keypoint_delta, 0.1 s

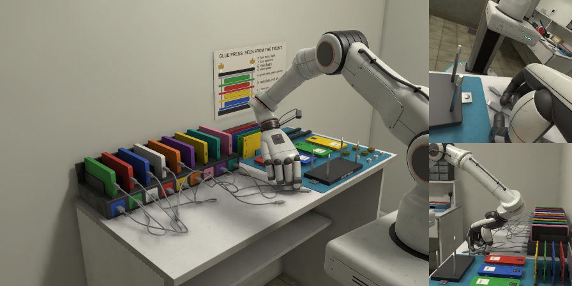R 238 574 1169, 16 98 -6, 13 -8 -99, 10, tips 24 45 154, 25 90 157, 9 62 105, -14 57 93, -31 56 85. Base. Camera 572, -1 34 94, 100 2 0

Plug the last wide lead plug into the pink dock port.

R503501501500500502501499493t499495502i500500499m500500501r500500500l500500501 B500500500
